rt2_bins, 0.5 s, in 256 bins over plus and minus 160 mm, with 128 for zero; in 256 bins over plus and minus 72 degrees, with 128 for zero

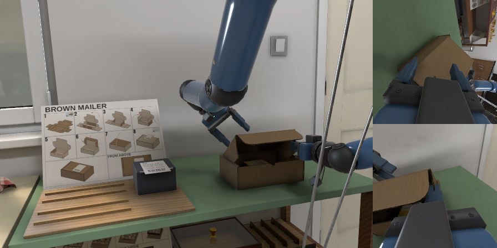R 449 -96 113, 100 -4 -8, -5 -100 -5, 2. L 571 58 142, -16 -68 -72, -56 -54 63, 84. Base. Camera -428 517 376, 95 -27 -17, -28 -96 -4

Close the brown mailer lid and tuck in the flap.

0 128 128 128 128 128 128 255 120 105 98 125 132 122 26 128 128 128
